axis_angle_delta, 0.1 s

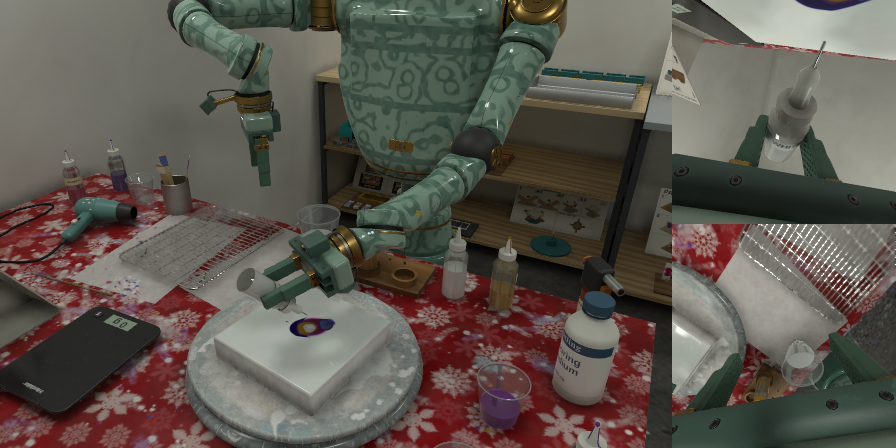R 443 -181 225, 1 1 -100, -72 -70 -1, 100. L 722 16 171, 82 -53 -22, 54 84 0, 37. Base. Camera 1235 415 623, -78 -42 -47, -47 88 -2

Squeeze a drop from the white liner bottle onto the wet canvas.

right position: 0.0 0.0 0.0
left position: -0.6 0.2 3.6; rotation: 0.91 -0.40 -0.13 3.8; gripper: 3.5
